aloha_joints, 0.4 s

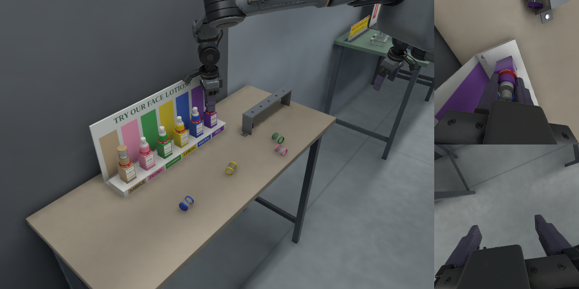R joints -29 10 -7 129 -6 -89 2, 300 -238 933, 19 -6 -98, 25 -96 11, 94. L joints 69 71 -100 86 -60 -5 8, 409 505 933, 0 0 -100, -99 11 0, 29. Torso joints 578. Base. Camera -647 919 1611, 73 -31 -60, -39 -92 0
[1.201, 1.231, -1.742, 1.501, -1.044, -0.082, 0.143, 0.31, -0.502, 0.177, -0.115, 2.250, -0.102, -1.551, 0.029, 1.00, 0.578, 0.000, 0.000, 0.000]

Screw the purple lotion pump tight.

[1.197, 1.234, -1.737, 1.502, -1.045, -0.084, 0.167, 0.47, -0.501, 0.177, -0.115, 2.249, -0.102, -1.552, 0.029, 1.00, 0.578, 0.000, 0.000, 0.000]
